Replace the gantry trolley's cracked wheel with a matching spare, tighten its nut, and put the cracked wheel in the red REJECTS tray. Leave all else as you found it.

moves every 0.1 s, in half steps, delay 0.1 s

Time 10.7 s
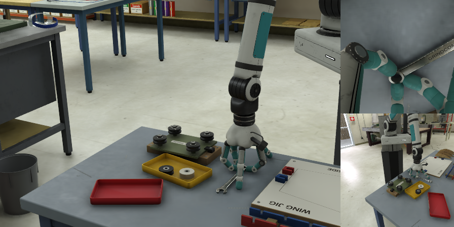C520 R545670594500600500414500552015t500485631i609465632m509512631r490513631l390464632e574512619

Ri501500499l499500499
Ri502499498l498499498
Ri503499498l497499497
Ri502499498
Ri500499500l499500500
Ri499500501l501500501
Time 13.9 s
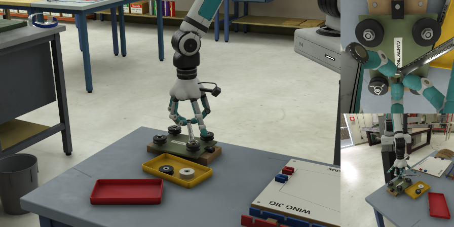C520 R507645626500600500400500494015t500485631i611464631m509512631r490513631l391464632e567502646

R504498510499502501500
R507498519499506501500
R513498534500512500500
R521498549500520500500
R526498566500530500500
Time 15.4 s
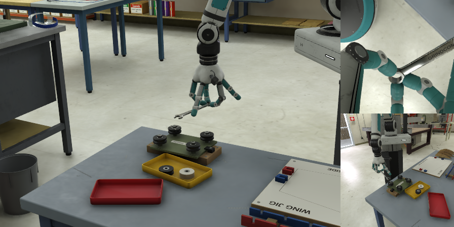C520 R526649674500600500431500573015t500485631i611464631m509512631r490513631l391464632e572494671

R501520501
R503508500
hold
hold
hold
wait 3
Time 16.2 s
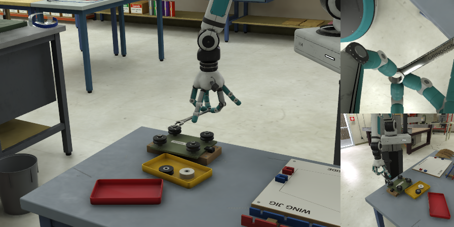C520 R526654675500600500431500572015t500485631i611464631m509512631r490513631l391464632e568498672

R501498499
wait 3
R500500500
R497500497
R495500494
R495500494
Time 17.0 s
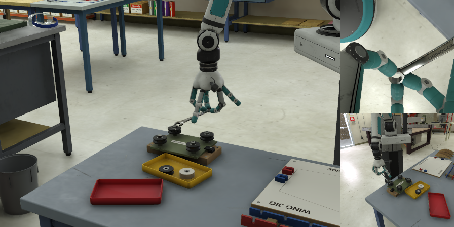C520 R526654674500600500431500572015t500485631i611464631m509512631r490513631l391464632e568498671

R495500494
R496498493
R496498493
R496500493
R497500491
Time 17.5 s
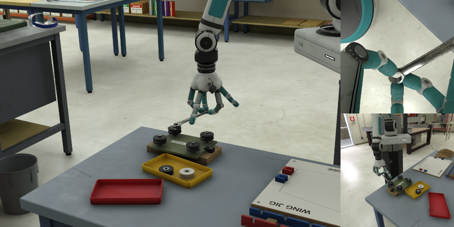C520 R524654672500600500431500572015t500485631i611464631m509512631r490513631l391464632e567499670

R497500491
R497498494
R500498497
R503498500499500501500
hold
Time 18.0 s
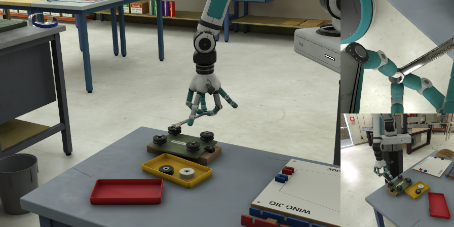C520 R523654670500600500431500572015t500485631i611464631m509512631r490513631l391464632e566499669

R501498501
R497498506500496500500
R491498511500490500500
R485498517500484500500
R480498519500478500500
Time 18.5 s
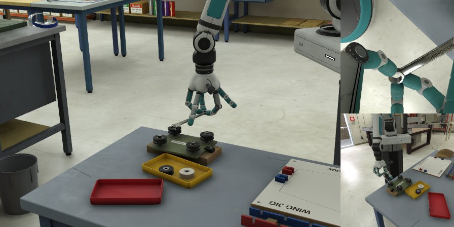C520 R522654671500600500429500570015t500485631i611464631m509512631r490513631l391464632e566500670

R474498522500474500500
R467498523499470501500
R464498523499466501500
R460498522501466501500
R460498519501466501500
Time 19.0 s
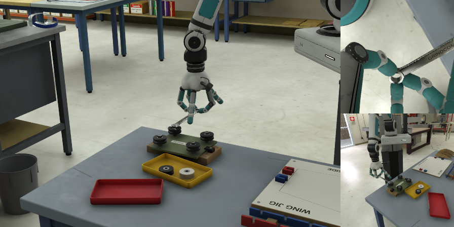C520 R515654676500600499413501549015t500485631i611464631m508512631r490513631l391464632e564503673

R460498516499466501500
R461498512499468501500
R462498509500468500500
R460498507501466501500
R460498505501466501500
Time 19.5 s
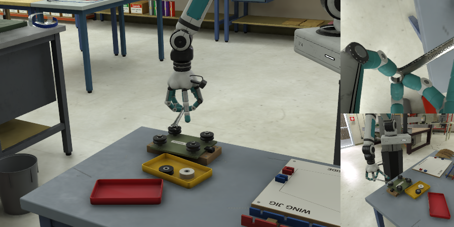C520 R503654681500600500402500519015t500485631i611464631m508512631r490513631l391464632e560507675

R460498502500468500500
R460498499500468500500
R459498495499468501500
R461498493499468501500
R465498492501470501500
